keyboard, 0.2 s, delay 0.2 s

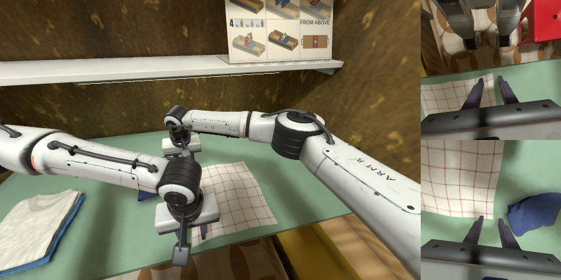R -103 462 392, -3 99 14, -98 0 -20, 43. L -47 455 139, 0 100 0, -98 0 -21, 42. Base. Camera 613, 0 62 78, 100 0 0

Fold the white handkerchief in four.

-
